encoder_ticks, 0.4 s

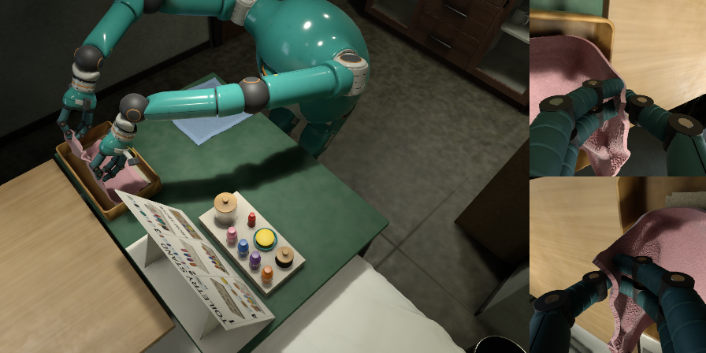R joints 128 56 -99 61 -82 51 38, 786 -211 146, 56 11 -82, -83 9 -56, 0, tips 0 -7 146, 12 3 147, -12 4 147. L joints 130 18 -95 25 -82 58 39, 795 -27 146, 56 -13 -82, 83 6 56, 0, tips 0 8 145, 12 -3 146, -12 -3 147. Torso joints 356. Base. Camera 942 719 1057, -43 -40 -81, -73 68 5
3500,2690,927,2745,1110,2630,2479,0,0,-7,146,12,3,147,-12,4,147,3526,2250,964,2336,1117,2707,2496,0,0,8,145,12,-3,146,-12,-3,147,356,0,0,2048

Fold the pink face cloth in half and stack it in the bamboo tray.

3491,2713,913,2804,1081,2603,2524,0,0,16,134,12,-15,138,-12,-15,138,3523,2298,938,2459,1087,2678,2583,0,0,-14,133,12,13,138,-12,15,137,356,0,0,2048
